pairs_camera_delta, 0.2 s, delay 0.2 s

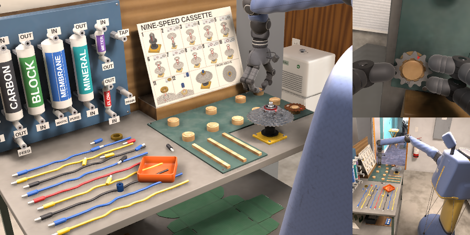R 331 -112 1861, 5 91 41, -76 30 -58, 39, tips 0 -31 158, 15 30 159, -15 30 159. Camera 1521, -5 -91 -41

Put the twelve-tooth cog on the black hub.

position x=-3 y=-23 z=-26 rotation rx=-0.1 ry=-0.4 rz=-0.3 grip=-15 thumb thumb_x=+0 thumb_y=+3 thumb_z=-1 index index_x=+0 index_y=-1 index_z=+0 middle middle_x=+0 middle_y=-2 middle_z=+0
